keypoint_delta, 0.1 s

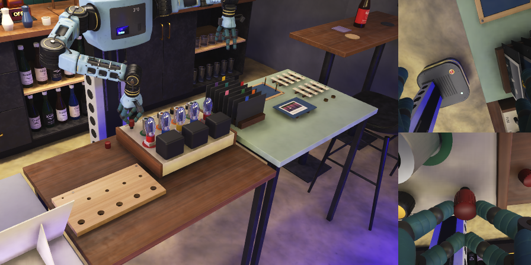R -237 838 1394, -12 97 19, -84 0 -54, 16, tips 19 -16 130, 19 17 130, -19 6 127, -19 -6 127. L 175 646 1858, 0 100 0, 39 0 -92, 112, tips 19 66 131, 19 -66 131, -19 -66 131, -19 66 131. Base. Camera 952, 4 54 84, 100 -7 0

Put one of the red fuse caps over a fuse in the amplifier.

R501501500488499492512499508t500509496i500486495m500494497r500506497 L500500500 B500500500
